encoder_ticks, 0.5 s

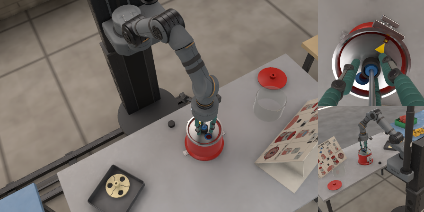R joints 5 -14 45 93 -13 50 -74, 620 51 141, -1 0 -100, -94 34 1, 44. Torso joints 809. Base. Camera 1151 -306 1305, -52 18 -83, 47 87 -11
2108,1884,2559,3102,1901,2617,1201,44,809,0,0,2048

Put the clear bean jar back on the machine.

2102,1893,2438,3020,1825,2860,1124,44,809,0,0,2048
